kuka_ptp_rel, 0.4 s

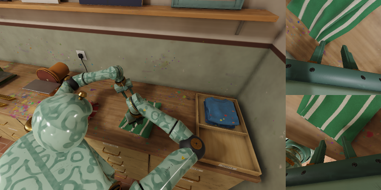R joints 106 20 -81 111 -128 114 -11, 447 -14 93, 10 9 -99, 90 -42 5, 39. L joints 102 42 -75 97 119 -104 -42, 589 175 105, 23 -21 -95, -75 59 -31, 40. Torso joints 217. Base. Camera 119 -319 738, 57 45 -68, 61 -79 -1

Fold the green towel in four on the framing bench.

R: PTP_REL {A1 -0.34, A2 5.82, A3 0.17, A4 -0.03, A5 5.22, A6 -2.76, A7 -14.54}
L: PTP_REL {A1 3.23, A2 0.68, A3 -3.79, A4 5.84, A5 3.44, A6 -0.28, A7 17.24}
